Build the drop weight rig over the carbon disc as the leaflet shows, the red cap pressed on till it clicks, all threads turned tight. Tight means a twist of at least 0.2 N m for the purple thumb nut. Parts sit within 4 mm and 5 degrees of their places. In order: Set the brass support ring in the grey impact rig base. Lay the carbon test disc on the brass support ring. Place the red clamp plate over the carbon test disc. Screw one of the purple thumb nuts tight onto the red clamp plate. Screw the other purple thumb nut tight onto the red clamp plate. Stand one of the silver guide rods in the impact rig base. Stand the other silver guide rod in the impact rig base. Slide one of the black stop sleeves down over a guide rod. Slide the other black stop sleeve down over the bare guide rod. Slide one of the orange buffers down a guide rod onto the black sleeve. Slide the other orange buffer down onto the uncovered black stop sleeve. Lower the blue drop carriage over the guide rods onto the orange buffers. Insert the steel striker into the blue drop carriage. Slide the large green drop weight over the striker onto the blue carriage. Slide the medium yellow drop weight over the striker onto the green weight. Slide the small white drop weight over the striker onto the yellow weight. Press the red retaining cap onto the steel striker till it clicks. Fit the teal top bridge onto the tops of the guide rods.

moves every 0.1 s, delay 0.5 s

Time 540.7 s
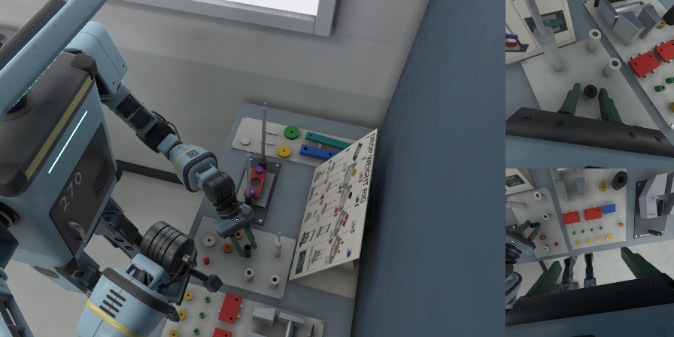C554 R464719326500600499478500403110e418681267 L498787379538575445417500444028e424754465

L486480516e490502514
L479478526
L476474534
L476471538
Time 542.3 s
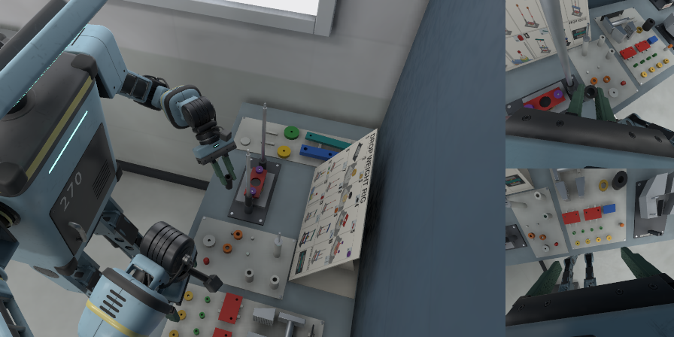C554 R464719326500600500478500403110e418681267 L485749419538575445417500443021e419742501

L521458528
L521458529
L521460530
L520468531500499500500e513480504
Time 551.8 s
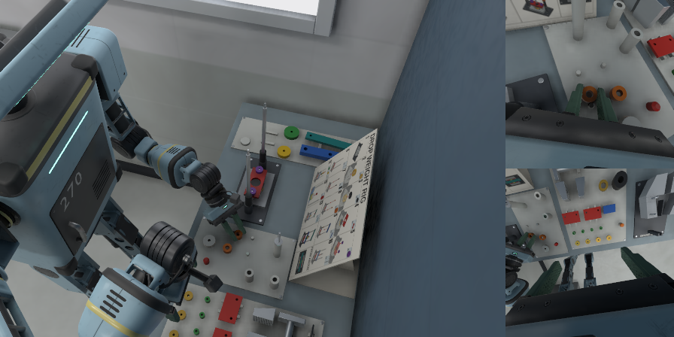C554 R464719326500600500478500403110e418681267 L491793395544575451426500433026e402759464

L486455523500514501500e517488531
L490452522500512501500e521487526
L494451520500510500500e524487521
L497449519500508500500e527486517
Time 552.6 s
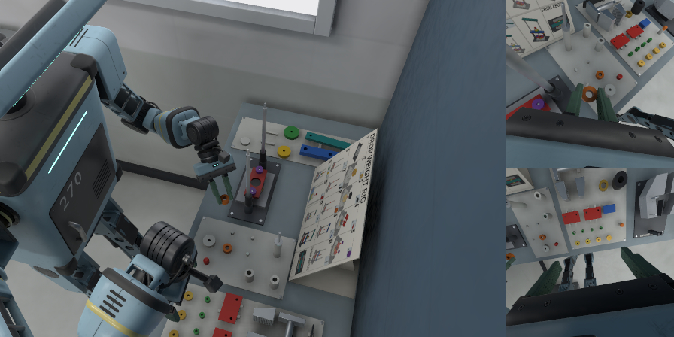C554 R464719326500600500478500403110e418681267 L480759411526575439408500461025e412751487

L511448509500504500500e543461521
L518453503499503501500e542461514
L526457497e542461505
L530468491e535467498
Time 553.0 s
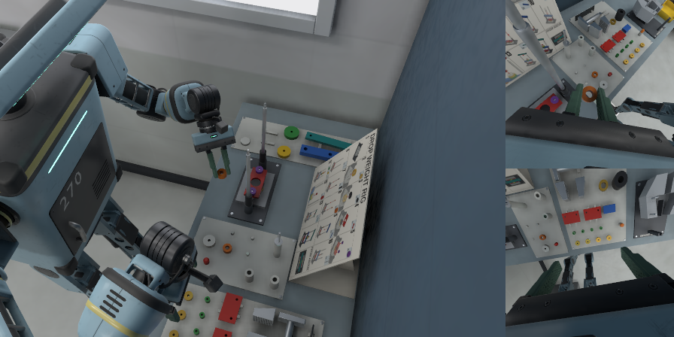C554 R464719326500600500478500403110e418681267 L480740418520575437405500469025e422747491

L531482488
L525496490500499499500
L514507494
L506508497
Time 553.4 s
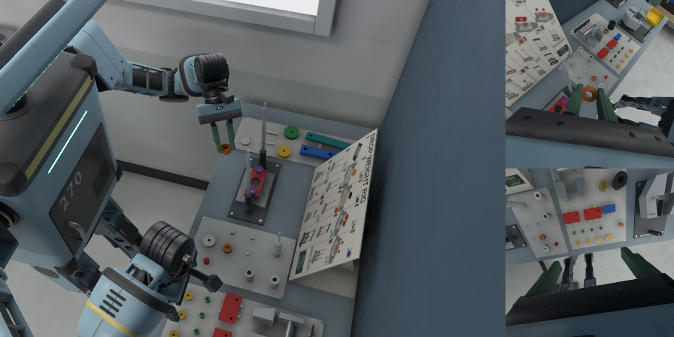C554 R464719326500600499478499403110e418681267 L485718422516575436403500475025e441732498

hold
hold
L500500500
hold
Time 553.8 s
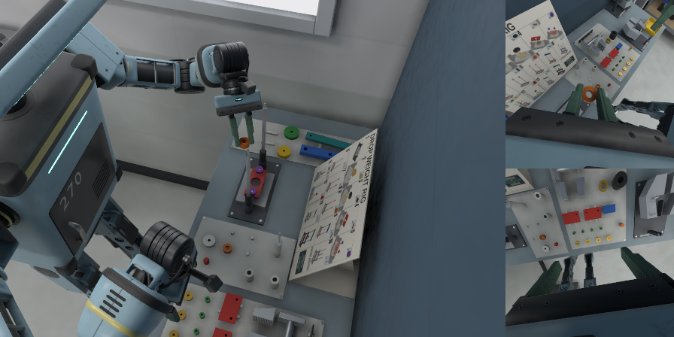C554 R464719326500600499478500403110e418681267 L497709418516575436403499475025e452722495

hold
hold
L500501500
L500503500
L500505500
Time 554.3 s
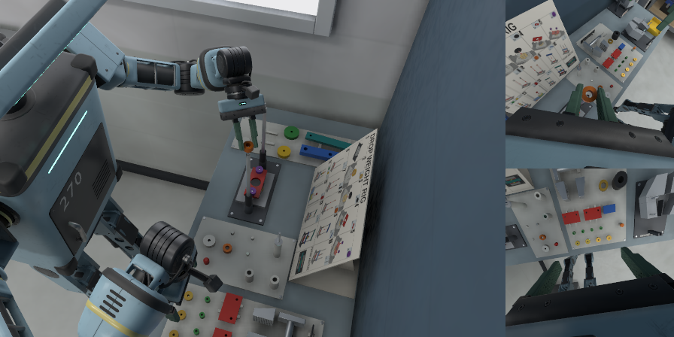C554 R464719326500600499478500403110e418681267 L499712417517575436403500475025e452723494

L500506501
L500506501
L500506500
L500506500
L500506500
L500505500
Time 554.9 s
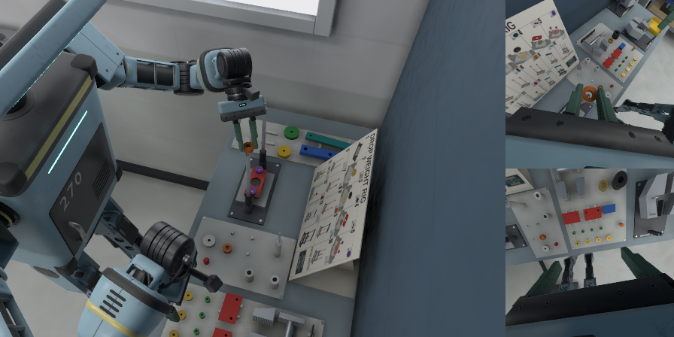C554 R464719326500600500478500403110e418681267 L499713417517575436403500475025e451723495

L500506500
L500506500
L500506500
L500506500
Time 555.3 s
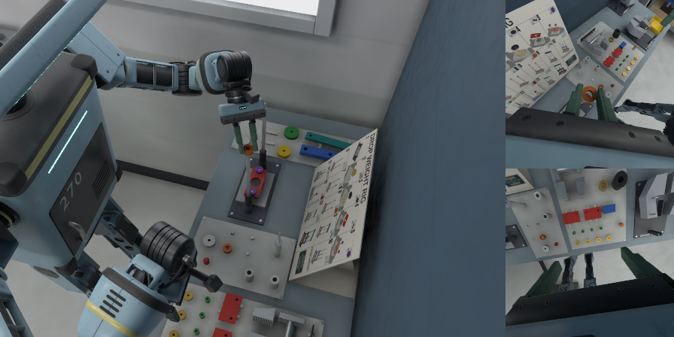C554 R464719326500600500478500403110e418681267 L498716417516575436403500475025e450725495

L500505500501500501500
L500503500
L500501500500500500500
hold
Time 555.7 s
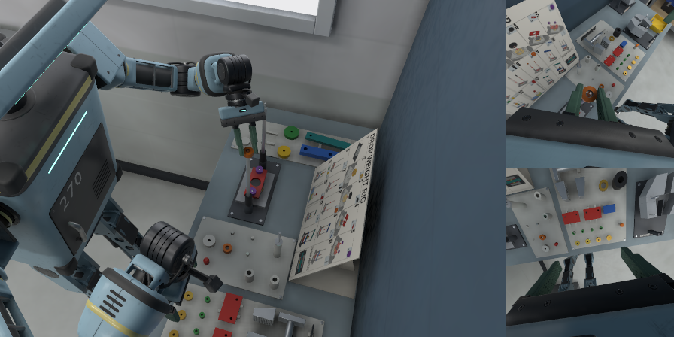C554 R464719326500600500478500403110e418681267 L499718417517575436403500475025e448726496

hold
L500508500
L500519500
L500533500
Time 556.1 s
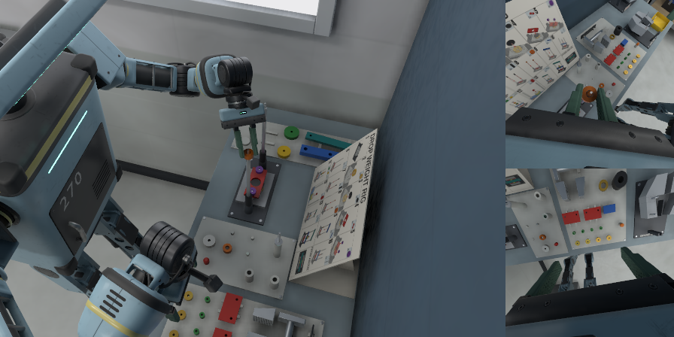C554 R464719326500600499478500403110e418681267 L499720417516575436403499475025e448726496

L500544500
L500551500
L500553500
L500554500e476518498
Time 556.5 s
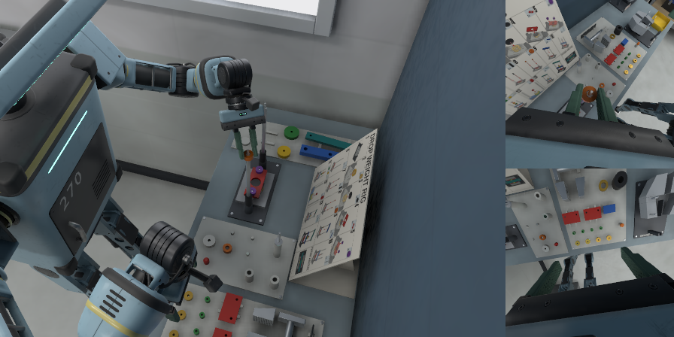C554 R464719326500600500478500403110e418681267 L498722417516575436403499475025e447727496

L500553500
L499547500
L500539500
L500527500
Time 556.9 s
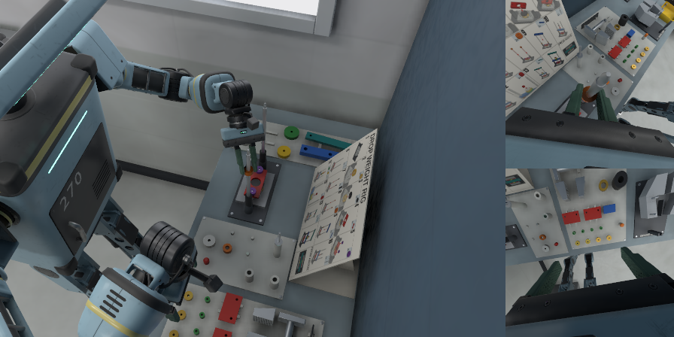C554 R464719326500600500478500403110e418681267 L498741417516575436403499475025e439733498

L500516500500500500511
L500507500
L500502500
hold
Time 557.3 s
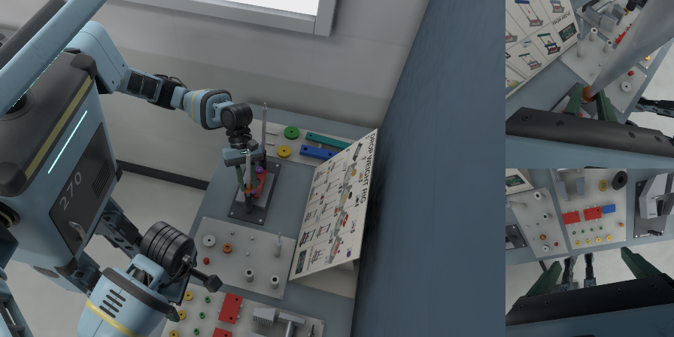C554 R464719326500600500478500403110e418681267 L498763417516575436403499475025e430740497

hold
hold
hold
hold
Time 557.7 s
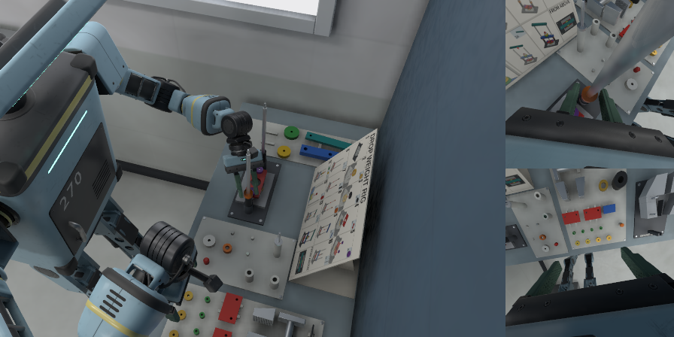C554 R464719326500600499478500403110e418681267 L498769417516575436403499475036e428741496

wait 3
L498497508
L495494516
L490492519
L483492516500499500500
L472492505
L463494494500498500500e476503509
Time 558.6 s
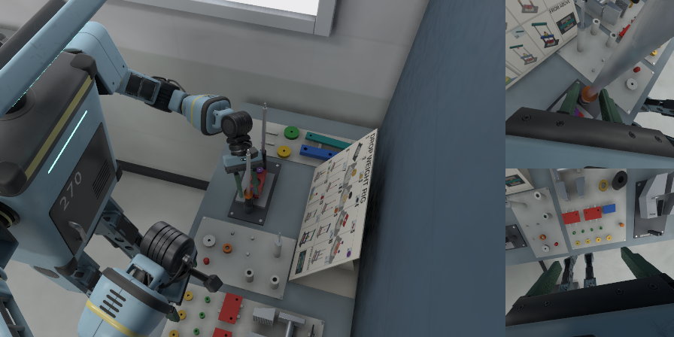C554 R464719326500600500478500403110e418681267 L498769417516575436403499475036e427741497

L465502480
L472511468500498500506
L483519459500498500500
L493524454500498501500
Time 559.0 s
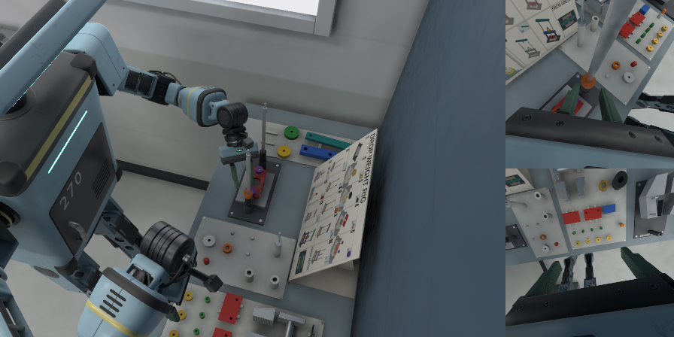C554 R464719326500600500478500402110e418681267 L492765424517575436403500474036e421739505

L500527452
L504528454500499500500e504519457
L507528457500498500500
L509525462500498499500
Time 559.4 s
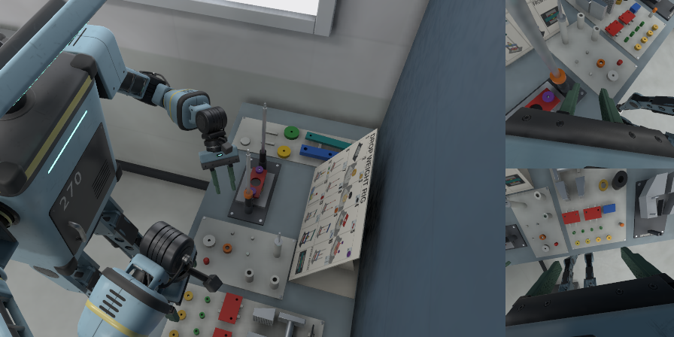C554 R464719326500600499478500403110e418681267 L480766416518575437404500472042e415742502

L509518472500498499500
L506512482499498500500
L504506491
hold
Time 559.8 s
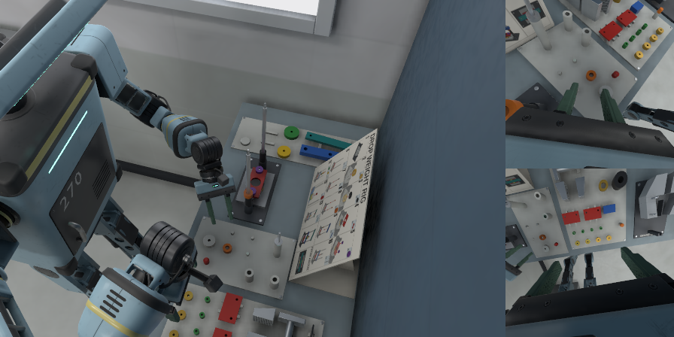C554 R464719326500600499478499403110e418681267 L479778397519575437405499470042e416751486

hold
hold
hold
L500507500
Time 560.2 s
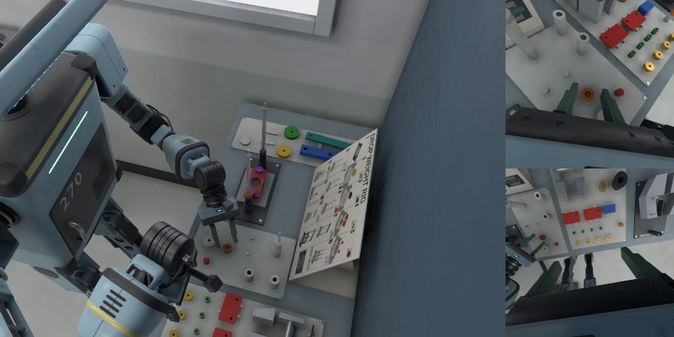C554 R464719326500600499478500402110e418681267 L482786383521575437406499467042e418755473

L499515500
L499517500
L500513500
L500507500
hold
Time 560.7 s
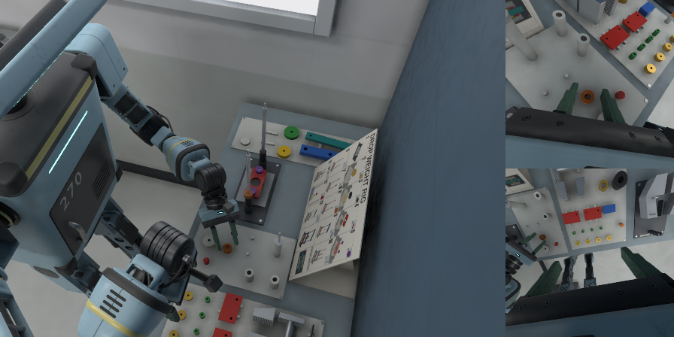C554 R464719326500600500478500403110e418681267 L483787383522575437406499467042e418755473

hold
L500500500500500499476
hold
L500500500500500500500
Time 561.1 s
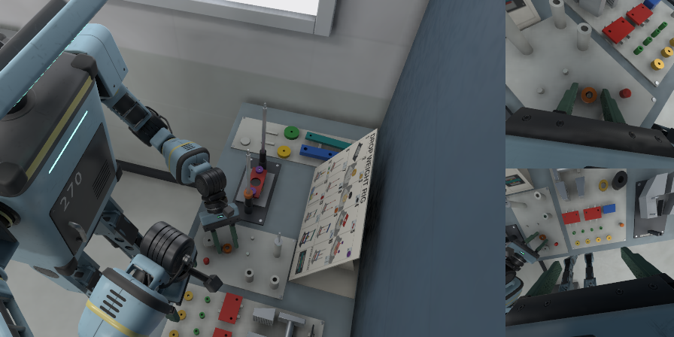C554 R464719326500600499478500403110e418681267 L482793383521575437406499467042e417755473

hold
L501499501
L500492501
L499484504
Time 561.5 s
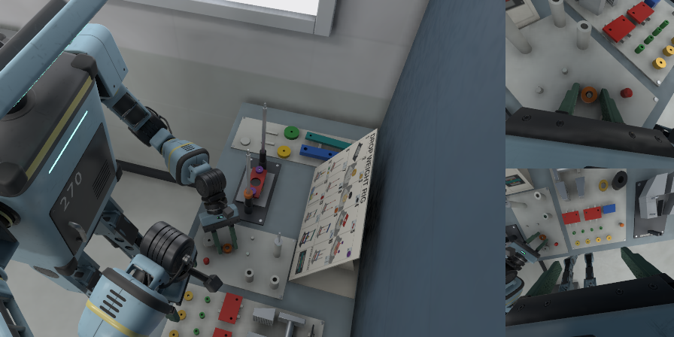C554 R464719326500600499478500403110e418681267 L482793383522574437406500467031e417755473

L496478513500501500500
L494475524500502500500
L492470533500503500500
L492467538500503500500
L494465539500503500500e499485535
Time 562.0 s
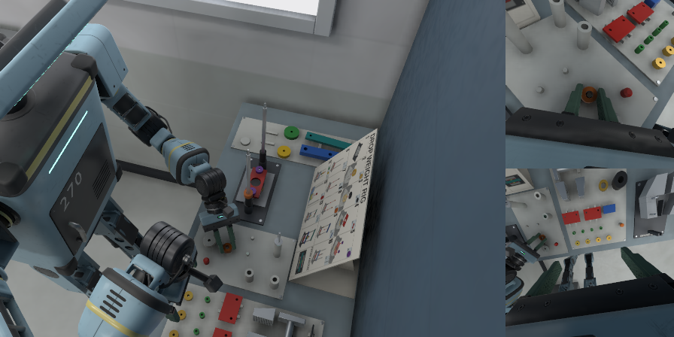C554 R464719326500600500478500403110e418681267 L482792383522574437406500467027e417755473

L497464539500503501500e501483533
L500463537500503501500e504481532
L503461536500503500500e507479531
L506460534500503500500e510478528
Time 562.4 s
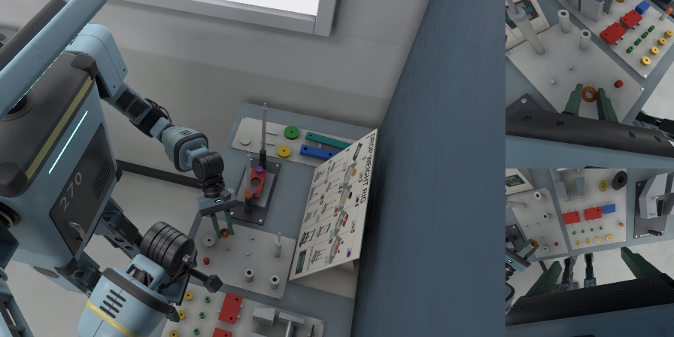C554 R464719326500600500478500403110e418681267 L480781392521575437405500469027e417752483

L509459533500503500500e512477524
L512458532500503500500
L514459530500503500500
L516459529500503500500
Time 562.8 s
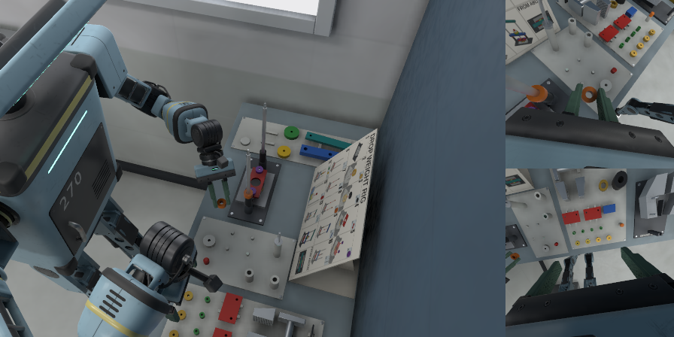C554 R464719326500600500478500403110e418681267 L479763411517575436404500473027e418743501

L518458528500503500500
L519458528500504500500
L520459527500505500500
L522460527500505500500e523480501
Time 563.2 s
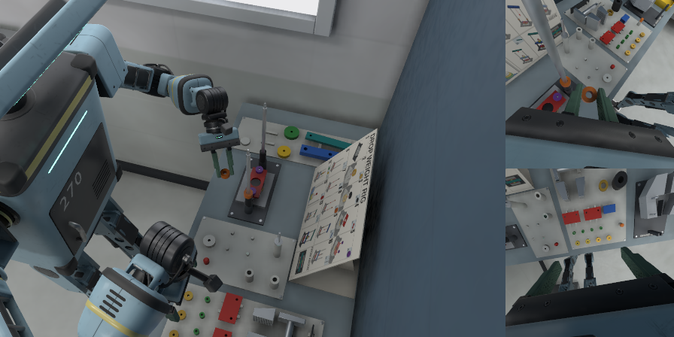C554 R464719326500600500478500403110e418681267 L483745425515575435403500477027e423732510

L524462527500504500500
L527467529500504500500
L528473531500505500500
L527483529
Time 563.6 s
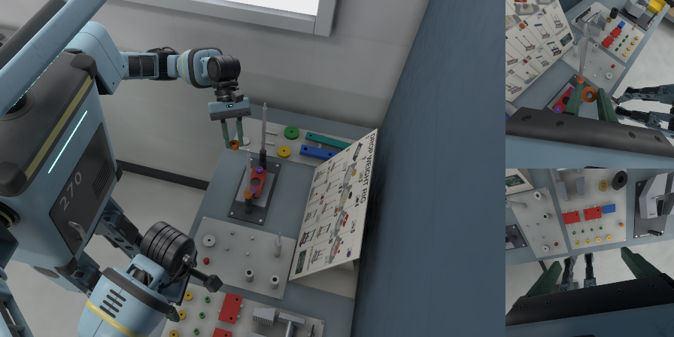C554 R464719326500600500478500403110e418681267 L489730436512575435402500482027e429725514

L523494524500502500500e510485500
L515504515e502489504
L508509508e497494506
L503508503
